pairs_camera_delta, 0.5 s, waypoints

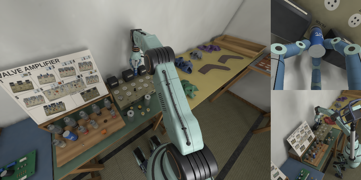R 1 -201 792, -2 65 76, -82 43 -39, 27, tips 0 -20 145, 19 12 146, -19 12 146. Base. Camera 629, 0 -64 -77

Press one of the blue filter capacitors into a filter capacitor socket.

position x=+0 y=+13 z=+15 rotation rx=-0.2 ry=+0.1 rz=-0.1 grip=+1 thumb thumb_x=+0 thumb_y=+32 thumb_z=-22 index index_x=-42 index_y=-25 index_z=-39 middle middle_x=+42 middle_y=-23 middle_z=-39 | base forward=+0 left=+0 turn_left=+0.0
